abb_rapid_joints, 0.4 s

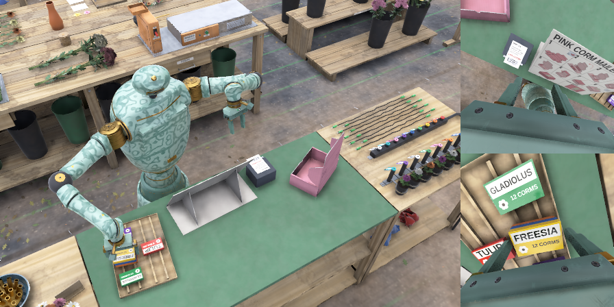R joints 110 80 -121 96 -114 83 -156, 425 -496 63, 0 1 -100, -53 -85 0, 110. L joints 106 53 -61 122 151 -136 121, 424 215 342, 24 -9 -97, -3 -100 8, 60. Torso joints 292. Base. Camera 1375 -763 1632, -49 48 -73, 70 71 -1
T_ROB_R: MoveAbsJ [110.2,79.9,-121.0,96.4,-113.6,82.8,-156.2], vmax, fine, tool0;
T_ROB_R: g_MoveTo 109.6;
T_ROB_L: MoveAbsJ [105.7,52.6,-61.4,122.0,150.9,-135.7,120.7], vmax, fine, tool0;
T_ROB_L: g_MoveTo 60.3;
Set_torso [291.8];
Set_base [0.0,0.0,0.0];

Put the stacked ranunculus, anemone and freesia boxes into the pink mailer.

T_ROB_R: MoveAbsJ [108.9,77.7,-125.3,94.7,-111.2,75.9,-153.3], vmax, fine, tool0;
T_ROB_R: g_MoveTo 110.0;
T_ROB_L: MoveAbsJ [105.3,52.6,-61.3,122.1,150.6,-135.6,120.6], vmax, fine, tool0;
Set_torso [293.2];
Set_base [-0.1,-0.2,0.0];
